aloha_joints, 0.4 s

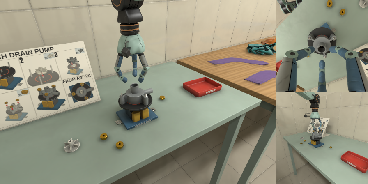R joints -33 24 73 -7 75 -13, 465 287 184, 0 -1 -100, 68 74 -1, 47, tips 0 -31 147, 28 16 147, -27 16 147. Torso joints 155. Camera -51 311 422, 86 -6 -51, -10 -99 -5
[-0.575, 0.413, 1.268, -0.119, 1.303, -0.230, 0.33, 0.000, -0.031, 0.147, 0.028, 0.016, 0.147, -0.027, 0.016, 0.147, 0.155]

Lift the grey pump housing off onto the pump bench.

[-0.569, 0.426, 1.325, -0.121, 1.231, -0.228, 0.33, 0.000, -0.032, 0.147, 0.027, 0.016, 0.147, -0.027, 0.016, 0.147, 0.155]
